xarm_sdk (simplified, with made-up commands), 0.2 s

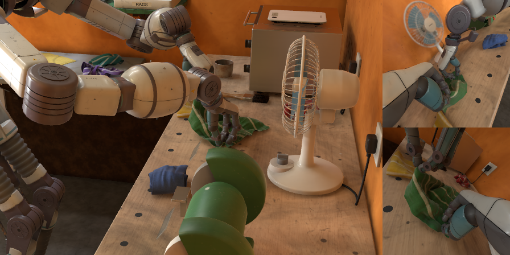R 773 -74 869, 0 1 -100, 56 83 1, 6, tips 22 47 151, 30 72 153, 6 74 154. L 675 38 969, 0 -1 -100, -86 50 -1, 0, tips 22 -52 150, 30 -69 153, 6 -70 153. Base. Camera 956 -1598 1614, -16 89 -42, 98 18 1
right.set_servo_cartesian([773.5, -74.0, 869.2, 179.5, -0.2, 145.8])
right.set_gripper_position(43)
right.move_thumb(22.1, 46.5, 151.3)
right.move_index(29.7, 71.9, 153.2)
right.move_middle(6.2, 74.0, 153.6)
left.set_servo_cartesian([674.9, 37.7, 969.0, -179.7, -0.4, -120.3])
left.set_gripper_position(0)
left.move_thumb(21.8, -51.7, 150.3)
left.move_index(29.5, -68.6, 152.8)
left.move_middle(5.9, -70.0, 153.0)
base.move(0.0, 0.0, 0.0)

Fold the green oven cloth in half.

right.set_servo_cartesian([774.4, -72.8, 867.2, 179.7, -0.3, 145.7])
right.set_gripper_position(2)
right.move_thumb(22.1, 51.0, 150.1)
right.move_index(29.7, 69.7, 153.0)
right.move_middle(6.2, 72.0, 153.0)
left.set_servo_cartesian([675.5, 38.0, 968.6, -179.7, -0.4, -120.3])
left.set_gripper_position(4)
left.move_thumb(22.3, -54.2, 149.4)
left.move_index(29.4, -66.5, 152.1)
left.move_middle(5.9, -69.9, 153.1)
base.move(0.0, -0.2, 0.0)
